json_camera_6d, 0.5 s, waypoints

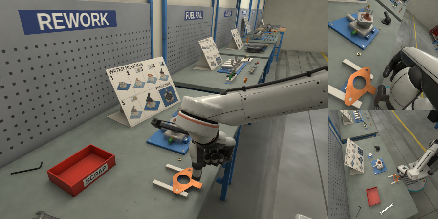R 118 192 652, 0 91 43, 49 -37 79, 13, tips 24 42 155, 25 91 157, 9 62 105, -14 57 94, -31 56 85. Base. Camera 1396, 0 -90 -43
{"arm": {"position": [0.118, 0.192, 0.652], "rotation": [-0.873, -0.211, 0.440, 0.488, -0.370, 0.791], "gripper": 0.013, "thumb": [0.024, 0.042, 0.155], "index": [0.025, 0.091, 0.157], "middle": [0.009, 0.062, 0.105], "ring": [-0.014, 0.057, 0.094], "little": [-0.031, 0.056, 0.085]}, "base": [0.000, 0.000, 0.000]}

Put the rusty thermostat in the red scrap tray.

{"arm": {"position": [0.121, 0.168, 0.649], "rotation": [-0.869, -0.212, 0.448, 0.495, -0.367, 0.787], "gripper": 0.012, "thumb": [0.025, 0.042, 0.154], "index": [0.024, 0.091, 0.157], "middle": [0.009, 0.062, 0.106], "ring": [-0.014, 0.057, 0.094], "little": [-0.030, 0.056, 0.084]}, "base": [0.000, 0.000, 0.000]}
